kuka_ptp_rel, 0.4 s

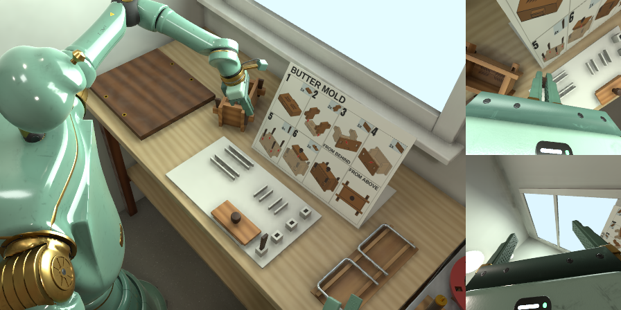R joints 26 43 2 89 -30 54 -34, 551 -365 383, 53 59 60, 56 28 -78, 110. L joints 115 61 -118 102 -111 67 9, 539 331 161, 35 -10 -93, -26 -97 0, 7. Torso joints 349. Base. Camera 324 -616 1079, 11 64 -76, 99 -17 1

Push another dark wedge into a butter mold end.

L: PTP_REL {A1 0.93, A2 6.82, A3 0.57, A4 -8.02, A5 9.54, A6 2.17, A7 -28.47}
L: GRIP(0.0)
